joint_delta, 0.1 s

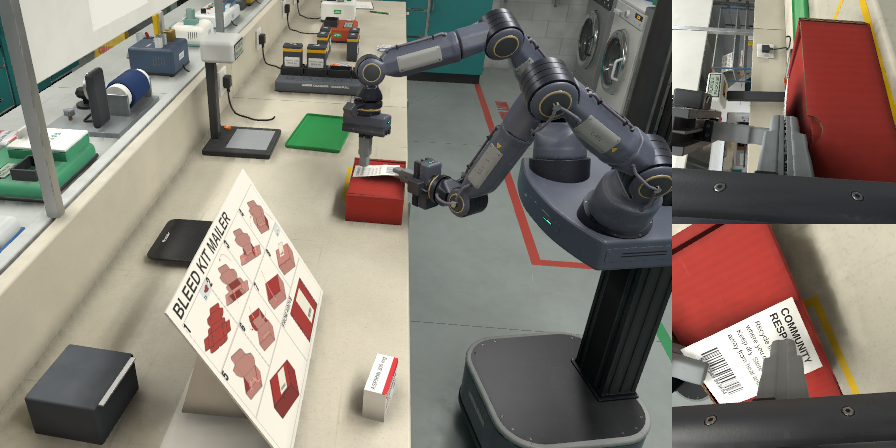R joints -34 61 -50 59 31 73 -61, 617 -92 103, 4 13 -99, 82 -57 -5, 0. L joints -6 56 -2 108 -59 -61 -87, 537 -52 87, 50 -86 -9, -1 9 -100, 0. Torso joints 531. Base. Camera 906 1307 744, -14 -86 -50, -99 14 3

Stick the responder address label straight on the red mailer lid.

R503506506509502483496500 L500499500500500500501499 B500500500
